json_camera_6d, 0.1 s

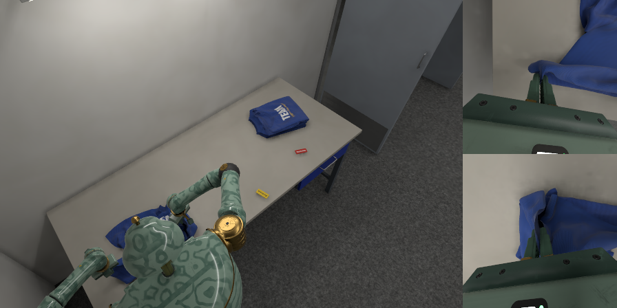R -255 342 1565, -2 57 82, -50 71 -50, 4. L -560 547 1409, -4 57 82, 77 -51 39, 4. Base. Camera 2342, -3 -63 -77
{"right": {"position": [-0.255, 0.342, 1.565], "rotation": [0.866, 0.424, -0.267, -0.500, 0.707, -0.500], "gripper": 0.004}, "left": {"position": [-0.560, 0.547, 1.409], "rotation": [-0.638, -0.643, 0.423, 0.769, -0.506, 0.390], "gripper": 0.004}, "base": [0.000, 0.000, 0.000]}

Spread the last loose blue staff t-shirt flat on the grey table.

{"right": {"position": [-0.271, 0.339, 1.595], "rotation": [0.866, 0.425, -0.265, -0.500, 0.702, -0.508], "gripper": 0.002}, "left": {"position": [-0.576, 0.544, 1.437], "rotation": [-0.637, -0.645, 0.423, 0.770, -0.506, 0.389], "gripper": 0.000}, "base": [0.000, 0.000, 0.000]}
